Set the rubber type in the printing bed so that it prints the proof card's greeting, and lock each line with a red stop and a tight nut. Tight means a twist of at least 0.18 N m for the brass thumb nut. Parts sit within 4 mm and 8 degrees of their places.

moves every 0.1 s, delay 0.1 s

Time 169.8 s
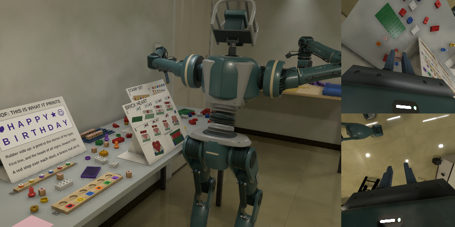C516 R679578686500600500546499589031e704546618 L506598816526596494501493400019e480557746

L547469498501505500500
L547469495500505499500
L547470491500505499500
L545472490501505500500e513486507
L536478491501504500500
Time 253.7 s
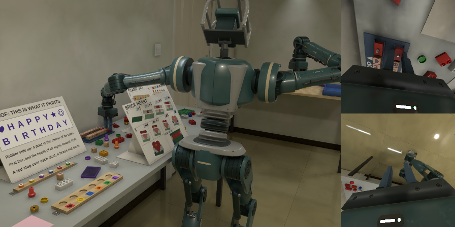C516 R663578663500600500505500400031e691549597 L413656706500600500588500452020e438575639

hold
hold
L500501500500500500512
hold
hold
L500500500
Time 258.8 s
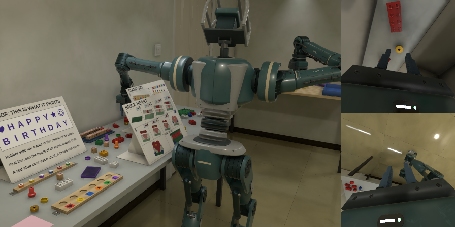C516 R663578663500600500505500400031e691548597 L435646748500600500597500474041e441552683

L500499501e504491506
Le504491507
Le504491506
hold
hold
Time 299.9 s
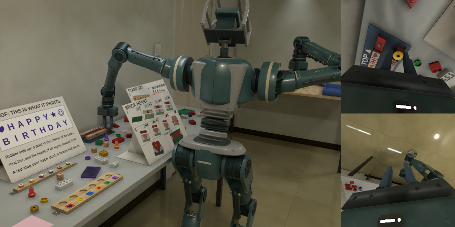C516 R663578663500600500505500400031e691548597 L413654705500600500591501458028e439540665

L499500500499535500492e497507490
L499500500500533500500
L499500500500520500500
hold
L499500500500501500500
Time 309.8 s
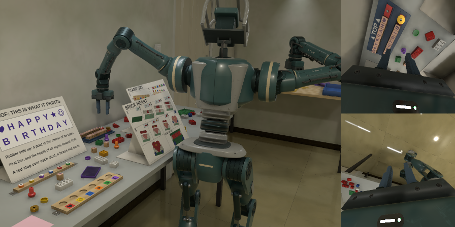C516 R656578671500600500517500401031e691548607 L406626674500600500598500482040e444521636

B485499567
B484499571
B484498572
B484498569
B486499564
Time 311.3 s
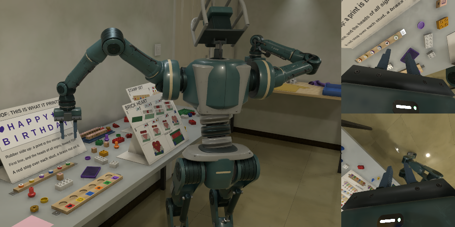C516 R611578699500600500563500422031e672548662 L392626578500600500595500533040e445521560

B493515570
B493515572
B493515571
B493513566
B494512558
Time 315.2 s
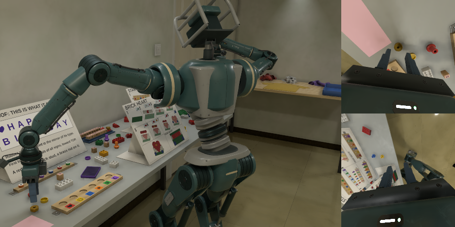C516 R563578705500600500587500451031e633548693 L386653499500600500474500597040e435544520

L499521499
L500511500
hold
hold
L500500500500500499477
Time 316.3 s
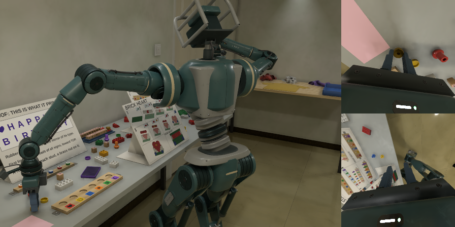C516 R563578705500600500587500451031e633548693 L386659499500600500474500597026e432549521

L501472501499497501500
L505465504500486501500
L509467510501473500500
L514473517501466500500
L519479522500464500500e508467512
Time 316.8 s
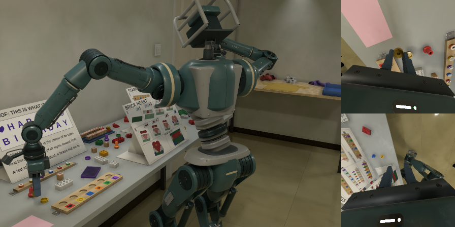C516 R563578705500600500587500451031e633548693 L391642504499600500437500578026e438532523

L522482524500464500500e508468515
L521482525501463500500e506469519
L516479525501463500500
L509476523501464500500
L498477518501467500500
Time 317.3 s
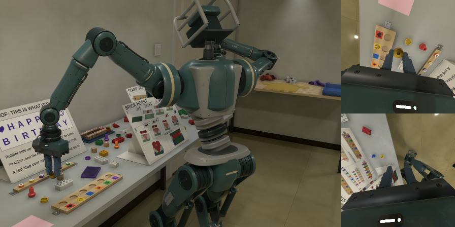C516 R563578705500600500587500451031e633548693 L399630517500600500402500521026e441516534

L489480511501472500500
L490488505500484500500
L496496502500495500500
L499499500
hold
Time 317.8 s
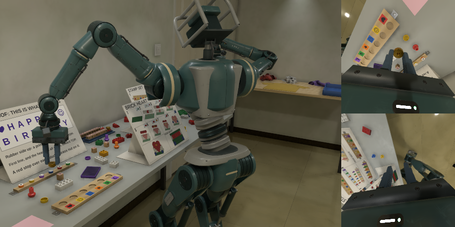C516 R563578705500600500587500451031e633548693 L396626519500600500400500501026e440513540

B500500499
B500499493
B501497483
B502495471
B502493459
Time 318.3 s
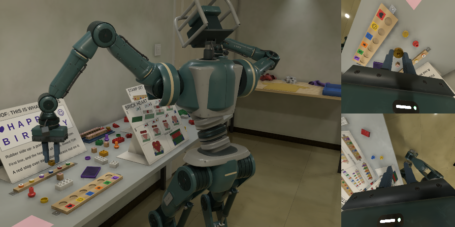C516 R569578705500600500584500446031e638548690 L393626527500600500400500506026e438513546

B503492448
B503491439
B503490432
B503488428
B504488425
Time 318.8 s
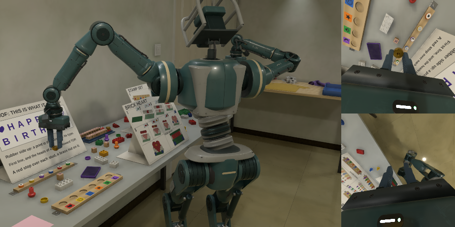C516 R601578699500600500568501426031e662548669 L386626572500600500405500531026e434513576

B504488424
B503488425
B503489428
B503490433
B503491440
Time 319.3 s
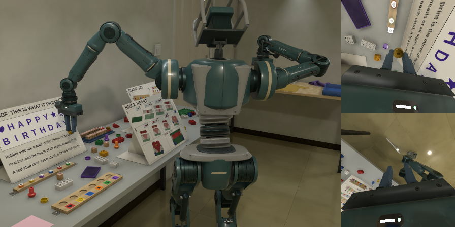C516 R630578685500600500547501412031e683548638 L390626616500600500416500554026e438513611

B503492449
B502493459
B502495470
B501497482
B501500491
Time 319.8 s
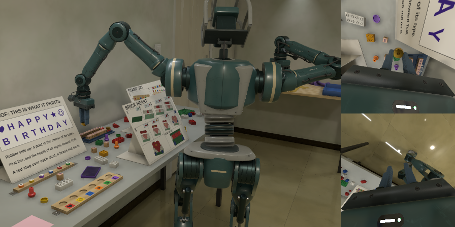C516 R644578675500600500534501406031e690548620 L397626640500600500424500565026e444513628

B502502487
B505504471
B509506454
B511508442
B512509437
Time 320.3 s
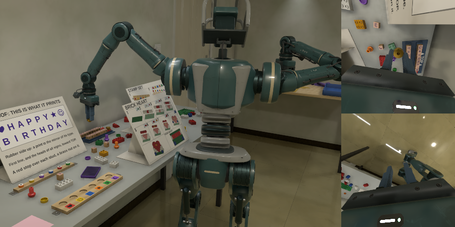C516 R651578667500600500522500403031e690548607 L401626664500600500433500574026e446513646

B511509438
B510507446
B507505460
B504503478
hold
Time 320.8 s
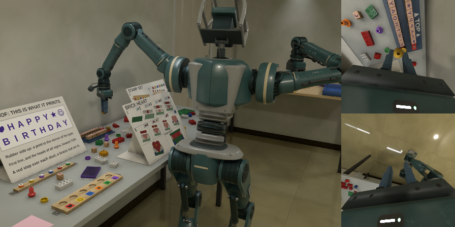C516 R658578655500600501505501400031e686548589 L412626695500600500447500585026e453513670

hold
hold
hold
hold
L489505501500487500500
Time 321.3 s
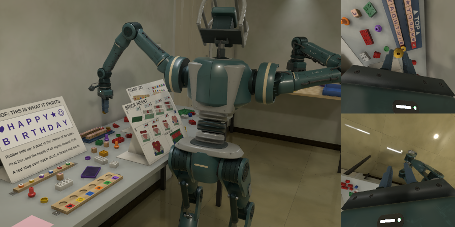C516 R658578655500600500505500400031e686548589 L412626695500600500447500585026e453513670

L477510503500473500500
L471516506500466500500
L472519509501463500500
L481522515501462501500
L491524521500462501500
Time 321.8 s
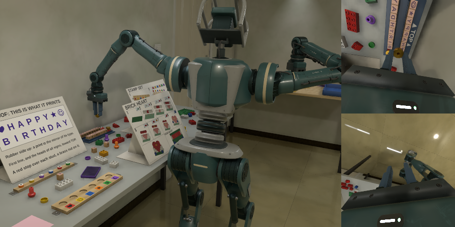C516 R658578655500600501505501400031e686548589 L399636701500600500405500531026e447525679

L500526525500462501500
L506525526501462500500
L507521522501467500500
L506516517501474500500
L504509510500485500500
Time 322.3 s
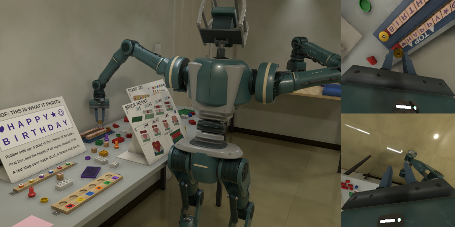C516 R658578655500600500505500400031e686548589 L401647711500600500403500476026e448537690

hold
hold
hold
L500500500
L500501500
L500505498
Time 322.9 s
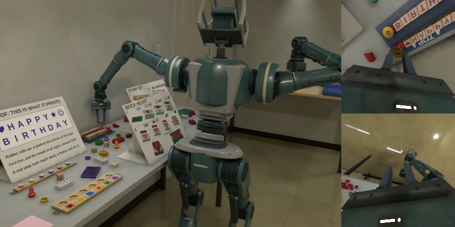C516 R658578655500600500505500400031e686548589 L402648712500600500404500471026e448537691

L500508496500499500500
L499509497
L499507499
L500506501
L500505501
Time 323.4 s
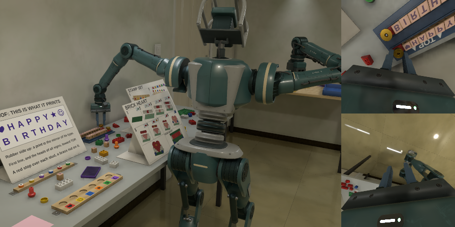C516 R658578655500600500505500400031e686548589 L401652711500600500404500471026e447540691

L500503500
hold
hold
L501501500500522500500
L502501500500544500500
L502500500500552500500
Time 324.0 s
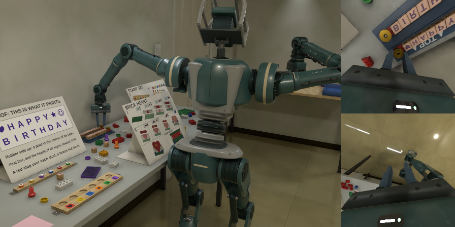C516 R658578655500600500505500400031e686548589 L402652711500600500400500493026e446540689

L502500499500551500500
L502500499499552500500
L502501498499552500500
L502500498500552500500
L501500497499548499500
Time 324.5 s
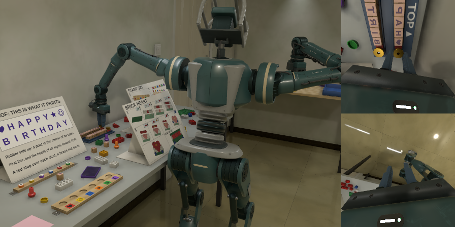C516 R658578655500600500505500400031e686548589 L402652711500600500438499579026e443539683

L501500498499530499500
L501501498500508500510
L501501500500480500507
L500501501500458499500
L499500502500449500500
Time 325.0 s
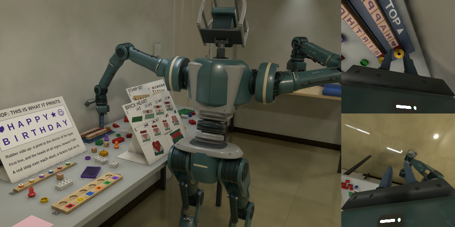C516 R658578655500600500505500400031e686548589 L403653711500600500451500587033e443540683

L499500502500448500500e504501508
L498500502500448500500
L498501501501447500500
L498501501501447500500
L498500501500452500500
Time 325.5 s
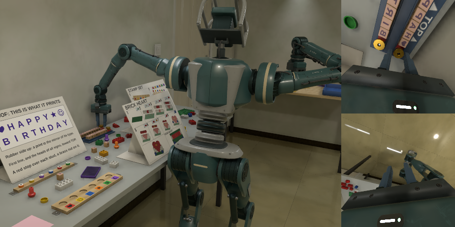C516 R658578655500600500505500400031e686548589 L402653711500600500400500497033e445541688

L499500501500470500500
L500500500500493500491
L501500499500520500500
L502500499500541500500
L503500500500551500500
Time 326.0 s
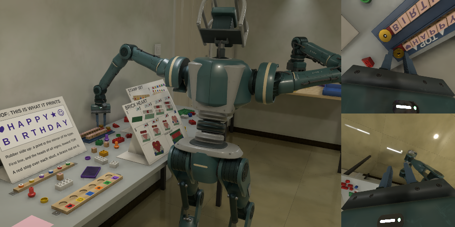C516 R658578655500600500505500400031e686548589 L402653711500600500400500502027e445540688

L503500499499553500500
L502500498499552500496
L502500498499552500500
L502500497499552499500
L502500497499549499500
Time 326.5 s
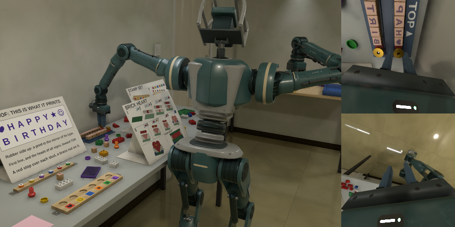C516 R658578655500600500505500400031e686548589 L403653711500600500446500584026e442540683

L501501497500530500500
L501501498500507500510
L500500499499480500506
L499500500500458500500
L498499503501449500500
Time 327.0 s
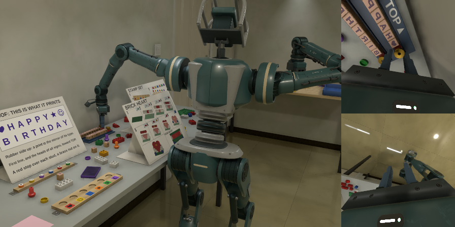C516 R658578655500600500505500400031e686548589 L403653711500600500443500582032e443540683

L498500503500448500500
L498500502500448500500
L498500501501448500500
L498500501501448500500
L498500500500451500500
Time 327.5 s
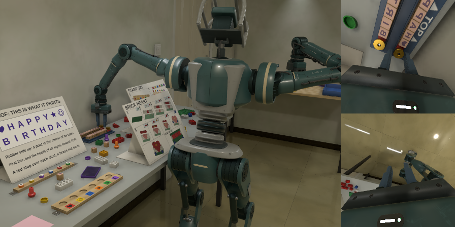C516 R658578655500600500505500400031e686548589 L402653711500600500400500497032e446541689

L498500500500470500500
L500500500500493500491
L501500500500520500500
L502500500500541500500
L503500499500551500500
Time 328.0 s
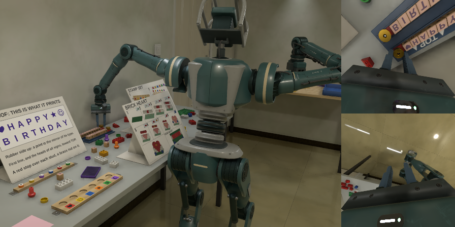C516 R658578655500600500505500400031e686548589 L402653711500600500400500492027e446541689

L503500499499553500500
L502500498499553500500
L502500498499552499500
L502500497499552499500e493499486
L502500497499548500500
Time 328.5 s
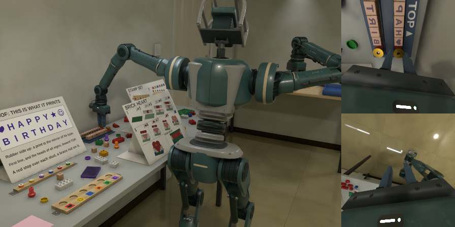C516 R658578655500600500505500400031e686548589 L403653711500600500447500585027e442540683

L501500497500530500500
hold
hold
hold
L500500499499478500510
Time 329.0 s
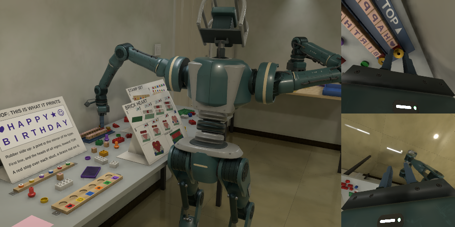C516 R658578655500600500505500400031e686548589 L403653711500600501471499596027e441540681

L500500500500456500505
L499500501500447500500
L498499503500447500500
L498499502500448500500
L498500501501448500500
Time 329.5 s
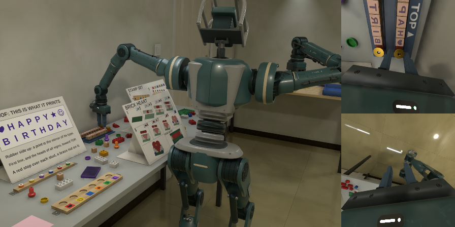C516 R658578655500600500505500400031e686548589 L402653711500600500407500536032e444540687

L497500500501448500500
L498500501501452500500
L499500501500470500500
L500500500500493500491
L501500500500520500500
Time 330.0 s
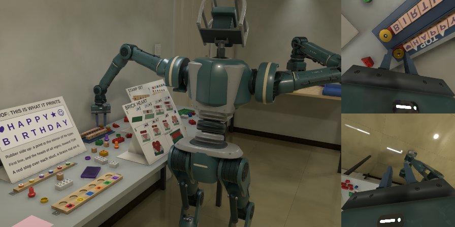C516 R658578655500600500505500400031e686548589 L401653711500600500404500472032e446541690

L502500500500542500500
L502500500499551500500
L503500499499552500500
L502500499500552499500
L503500498500552499500
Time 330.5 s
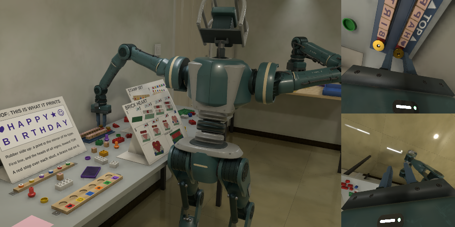C516 R658578655500600500505500400031e686548589 L402653711499600500413499549027e444540685

L502500497499552500500
L502500497499549500500
L502500497499531499500
L501500498499507499510
L501500499500479500505
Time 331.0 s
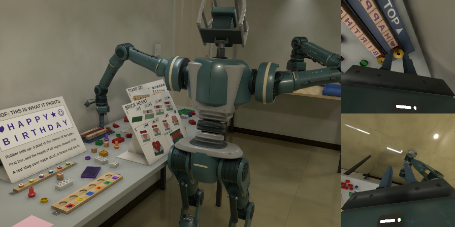C516 R658578655500600500505500400031e686548589 L403653711500600500470500596027e442540682

L500500501500458500500
L498499503500449500500
L498500502500448500500e504502508
L498500501501448500500
L498500501501448500500
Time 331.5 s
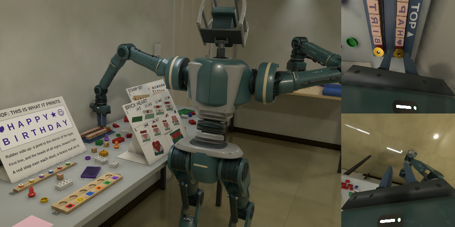C516 R658578655500600500505500400031e686548589 L402653711500600500407500536032e444540686

L498500501500448500500
L498500501500452500500
L498500500500470500500
L500500500500493500491
L501500500500520500500
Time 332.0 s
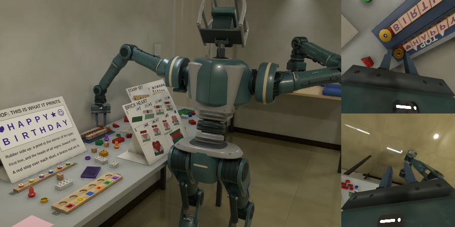C516 R658578655500600500505500400031e686548589 L401653711500600500404500472032e446541690

L502500500500541500500
L503500500500551500500
L503500499500552500500
L503500498499552500495
L502500498499552500500
